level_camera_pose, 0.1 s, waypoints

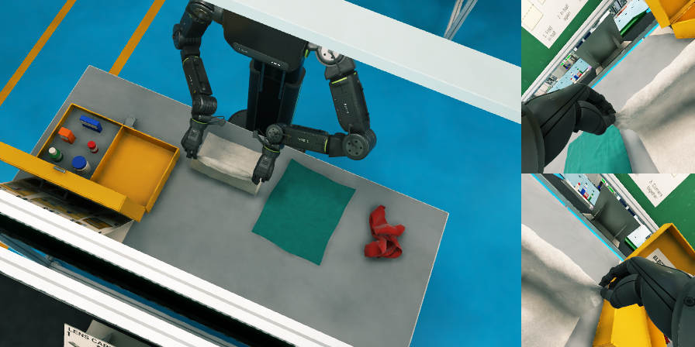R -141 1761 770, -8 98 -19, -38 -21 -90, 0, tips 14 39 102, 22 47 105, 4 44 103, -9 36 47, -18 35 42. L 94 1762 678, -8 98 -19, 39 21 90, 0, tips 15 -40 101, 19 -49 105, 6 -44 103, -8 -36 47, -18 -35 42. Base. Camera 1894, 6 93 37, 100 -6 0
R465940443492598481462479410000t500500500i500500500m500500500r500500500l500500500 L523940419492598481539521590000t500500500i500500500m500500500r500500500l500500500 B500500500

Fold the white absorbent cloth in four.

R466941445492598481462479410000t502520489i495487494m500491495l501499501 L524941422492598481539520590000t501483490i499514495m498508496r500501501l501501501
